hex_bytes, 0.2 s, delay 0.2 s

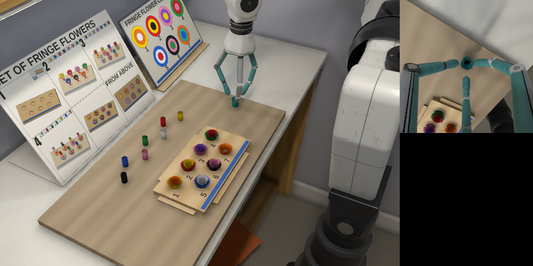R 107 691 968, 0 100 0, 88 0 -47, 33, tips 0 -23 199, 20 12 200, -20 11 200. Base. Camera 756, 0 66 75, 100 0 0

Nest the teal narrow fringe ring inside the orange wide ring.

7F67FE850800800800CF0800800800800800800800800800800800800
